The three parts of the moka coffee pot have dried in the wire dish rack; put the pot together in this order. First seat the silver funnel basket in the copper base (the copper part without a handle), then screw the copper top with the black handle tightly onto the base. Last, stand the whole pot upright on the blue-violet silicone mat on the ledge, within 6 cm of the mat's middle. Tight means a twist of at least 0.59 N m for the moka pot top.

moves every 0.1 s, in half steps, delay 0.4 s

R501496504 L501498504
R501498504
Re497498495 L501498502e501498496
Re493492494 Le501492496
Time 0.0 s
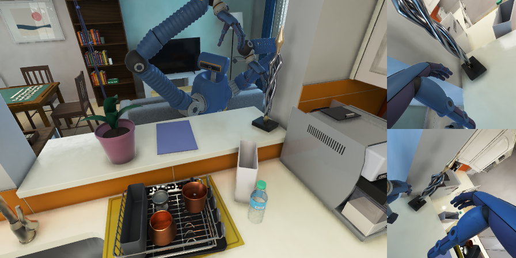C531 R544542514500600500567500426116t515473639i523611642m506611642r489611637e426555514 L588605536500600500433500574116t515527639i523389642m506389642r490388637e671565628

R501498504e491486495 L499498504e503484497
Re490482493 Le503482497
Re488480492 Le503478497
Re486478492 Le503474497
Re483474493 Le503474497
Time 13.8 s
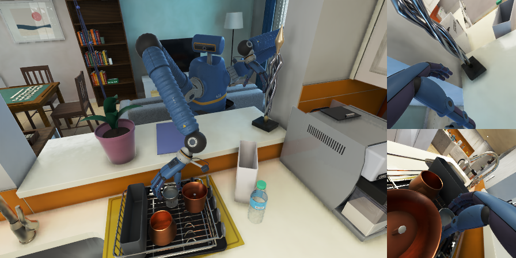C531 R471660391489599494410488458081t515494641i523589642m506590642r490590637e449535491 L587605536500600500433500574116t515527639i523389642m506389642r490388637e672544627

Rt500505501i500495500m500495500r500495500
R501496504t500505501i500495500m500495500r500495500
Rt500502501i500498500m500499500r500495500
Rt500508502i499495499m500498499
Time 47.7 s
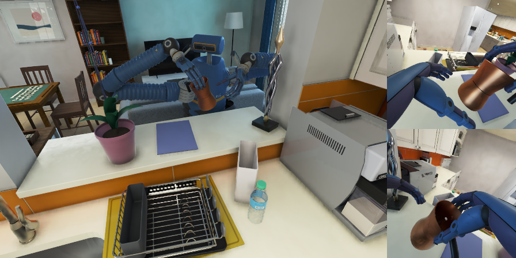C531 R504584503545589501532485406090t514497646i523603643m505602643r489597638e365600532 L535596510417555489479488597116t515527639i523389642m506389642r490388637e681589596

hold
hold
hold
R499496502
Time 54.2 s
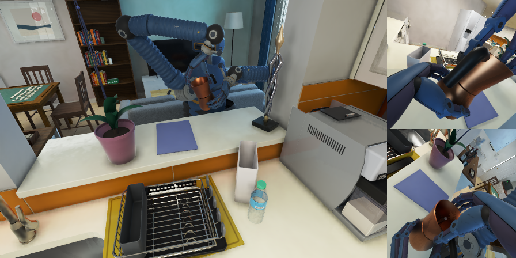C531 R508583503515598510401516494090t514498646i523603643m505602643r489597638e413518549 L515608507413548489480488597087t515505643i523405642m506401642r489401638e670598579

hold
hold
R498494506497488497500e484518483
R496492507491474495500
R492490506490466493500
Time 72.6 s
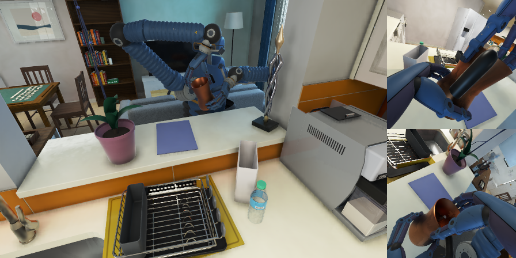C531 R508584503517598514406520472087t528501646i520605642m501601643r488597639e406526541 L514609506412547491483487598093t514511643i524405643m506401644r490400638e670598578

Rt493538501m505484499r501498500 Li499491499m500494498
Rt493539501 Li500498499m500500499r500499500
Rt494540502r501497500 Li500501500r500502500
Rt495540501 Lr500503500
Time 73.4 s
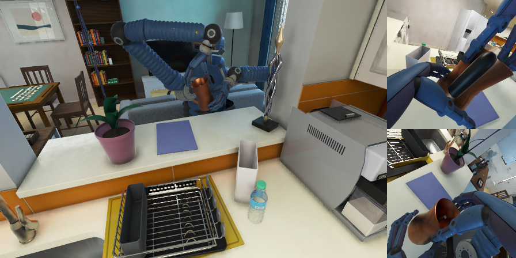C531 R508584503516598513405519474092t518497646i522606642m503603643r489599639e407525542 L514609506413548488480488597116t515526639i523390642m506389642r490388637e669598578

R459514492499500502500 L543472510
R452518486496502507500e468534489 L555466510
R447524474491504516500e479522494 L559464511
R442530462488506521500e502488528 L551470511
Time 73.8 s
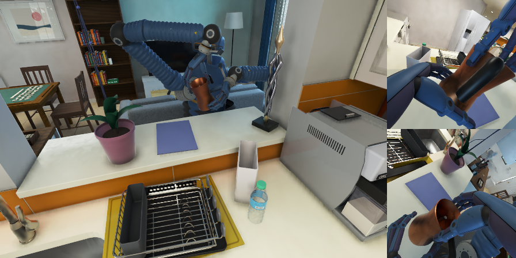C531 R505585502516598513405519474091t514498646i523605642m504603643r490599639e403528542 L516608506413548488480488597116t515526639i523390642m506390642r490389637e672597580

R436536456484508527500e511476534 L537478509
R432536453483508528500e506488514 L522484509
R429538450485506529500t502540502r499497500
R436540454486506525500 L500496500
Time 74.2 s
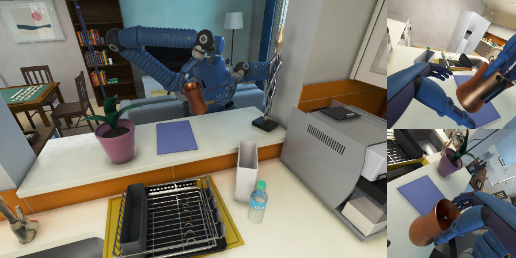C531 R494591497509599509404511475092t513496645i523605642m504603644r490599639e399531544 L527602507413548488480488597116t515526639i523390642m506390642r490389637e679595590

R452540465488506519500
R472540481492504512500
R489536495496500507500 L502496507
R499530504
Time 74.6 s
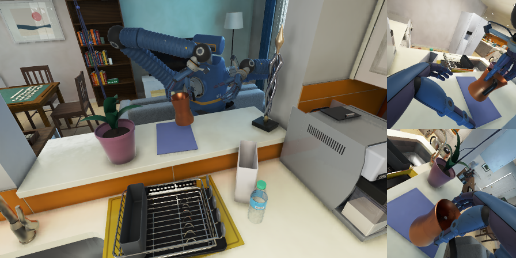C531 R479600485490599499403490480094t513495645i523605642m504603644r489600639e399530545 L531599508413548488480488597116t515526639i523390642m506390642r490389637e680595593

R501520504e500508477
R501512502t503540502m504482499e498510479
R499510502
R499508504
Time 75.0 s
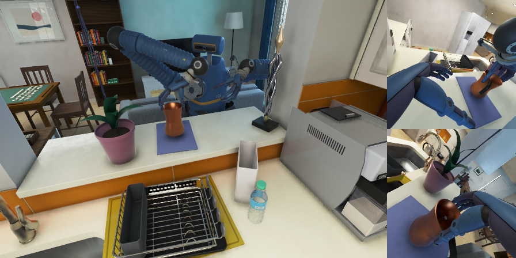C531 R473609481482598495403481482092t513496645i523605642m504603644r489600639e401530542 L531599508413548488480488597116t515526639i523390642m506390642r490389637e681595593

R501500504
hold
hold
hold
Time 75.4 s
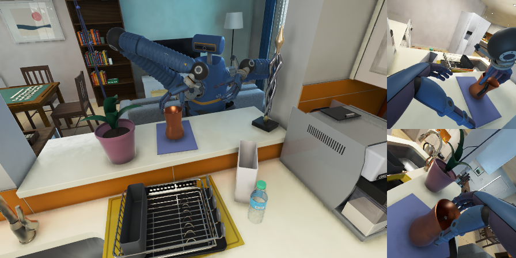C531 R473613481482598495403481482093t514496645i523605642m504603644r489599639e400531540 L531599508413548489481488597116t515526639i523390642m506390642r490389637e680595593

hold
hold
L501496504
hold
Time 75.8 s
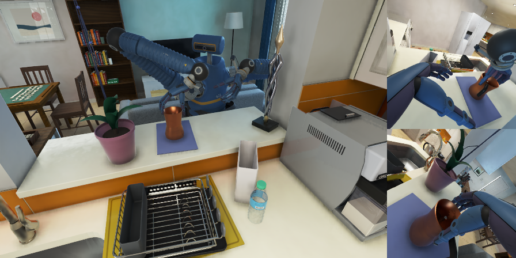C531 R473613481482598495403481482093t514496645i523605642m504603644r489600639e400531540 L531599508413548489480488597116t515526639i523390642m506390642r490389637e680595593

hold
L501496504
hold
R501500504t502532502i496471500m502485499
Rt501512502i498489501m501494500r500499500
Rt500499500i500501500m500501500r500501500
Rt499497498
Rt499499497i500501500m500501500r500502500
Rt500498497i499500500m500501500
Rt500496498i500502500m500503500r500503500
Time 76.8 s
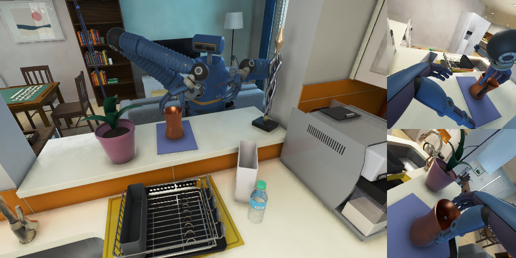C531 R473613481482598495403481482092t514497646i523605642m504603643r489599638e400531540 L531599508413548488480488597116t515526639i523390642m506390642r490389637e681595593

Rt500490500i500504501m501505500r500507500
Rt501483497i500504500m501505499r500509499
Rt501484496m502503499
Rt501489496
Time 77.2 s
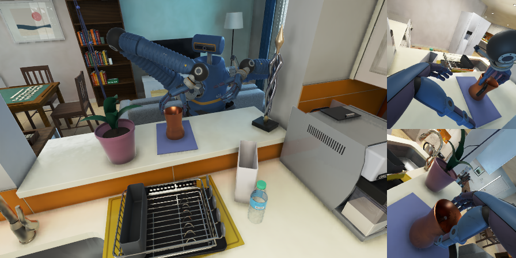C531 R473614481482598495403481482096t514495643i523607642m504605643r489601638e400531540 L531599508413548488480488597116t515526639i523390642m506390642r490389637e681595593

hold
Rt501497499r501501500
Rm500501500
Rt500499500
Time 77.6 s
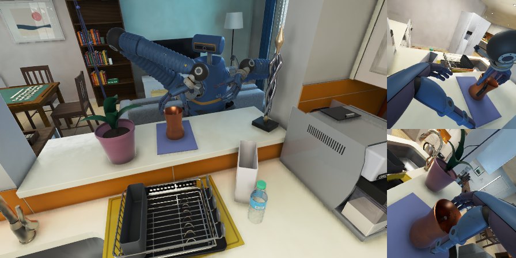C531 R473614481482598495403481482116t515477640i524611642m505610643r489610638e400531540 L532599508413548488480488597116t515526639i523390642m506390642r490389637e681595593

hold
hold
hold
hold
R497484503
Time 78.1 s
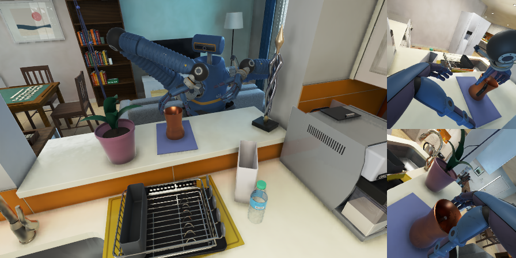C531 R473614481482598495403481482116t515473639i523611642m506611643r490612638e400531540 L531599508413548488480488597116t515526639i523390642m506390642r490389637e681595593

R495468503
R496444507
R496428513
R501422525
R507428533
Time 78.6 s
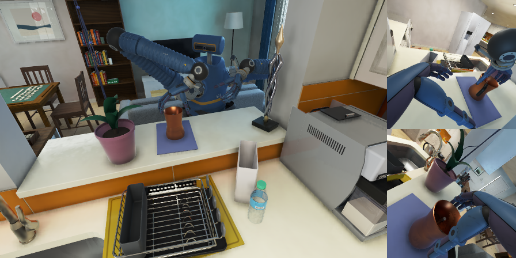C531 R472611481482598495403481482116t515473639i523611642m506611643r490612638e400531542 L531599508413548489481488597116t515526639i523390642m506390642r490389637e681595593

R508444529e515474540
R506462521e516478532
R505478512
hold
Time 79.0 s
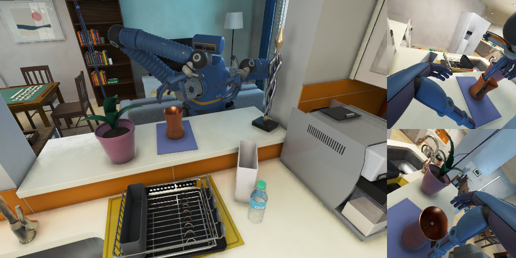C531 R472596485482598495403481482116t515473639i523611642m506611643r490612638e400527551 L531599508413548488481488597116t515526639i523390642m506390642r490389637e681595593

hold
R499498504
hold
hold
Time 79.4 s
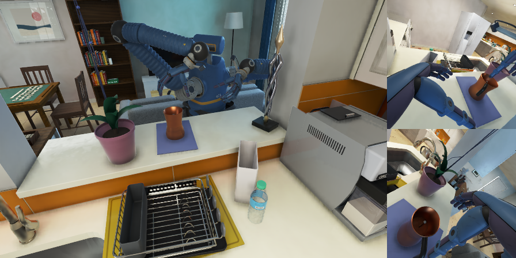C531 R474591487482598495403481482116t515473639i523611642m506611643r490612638e402524556 L532599508413548489481488597116t515526639i523390642m506390642r490389637e680595593

R500496506
R500496506
hold
hold
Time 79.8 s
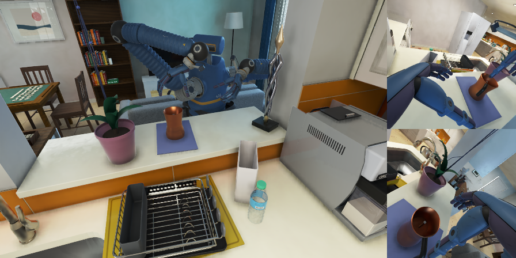C531 R473591487482598495403481482116t515473639i523611642m506611643r490612638e402524556 L531599508413548489481488597116t515526639i523390642m506390642r490389637e681595593

hold
hold
hold
hold
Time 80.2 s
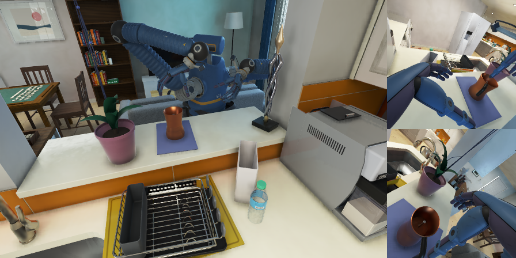C531 R473591488482598495403481482116t515473639i523611642m506611643r490612638e402524556 L531599508413548488480488597116t515526639i523390642m506390642r490389637e681595593

hold
hold
hold
hold
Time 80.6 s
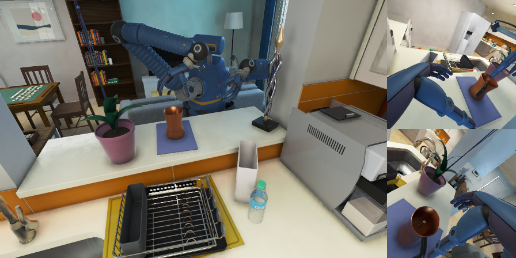C531 R473591488482598495403481482116t515473639i523611642m506611643r490612638e402524556 L531599508413548488480488597116t515526639i523390642m506390642r490389637e681595593

hold
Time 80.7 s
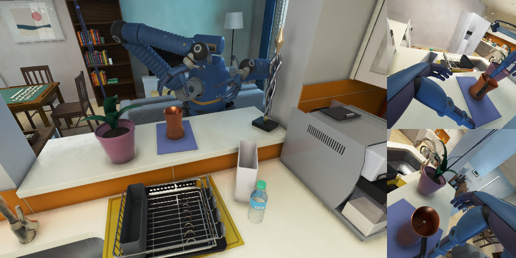C531 R473591488482598495403481482116t515473639i523611642m506611643r490612638e402524556 L531599508413548488480488597116t515526639i523390642m506390642r490389637e681595593

hold
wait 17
R501496504
done
